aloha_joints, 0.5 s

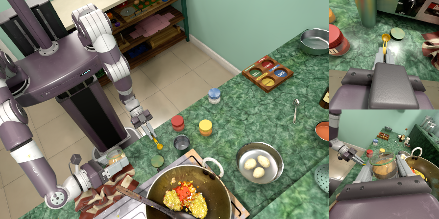R joints 2 60 44 30 -107 -85 -162, 536 3 286, -11 96 -27, 88 22 42, 64. L joints -4 71 75 58 3 -83 2, 383 177 34, 85 -1 -52, -1 -100 0, 10. Torso joints 907. Base. Camera 1006 29 1050, -56 22 -80, 55 82 -16
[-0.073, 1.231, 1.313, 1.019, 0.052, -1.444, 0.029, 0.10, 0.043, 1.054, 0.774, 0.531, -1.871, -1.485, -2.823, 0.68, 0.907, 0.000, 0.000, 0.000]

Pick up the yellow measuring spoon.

[-0.054, 0.447, 1.233, 1.722, 0.024, -0.954, 0.010, 0.00, 0.043, 1.050, 0.776, 0.533, -1.871, -1.483, -2.824, 0.59, 0.907, 0.000, 0.000, 0.000]
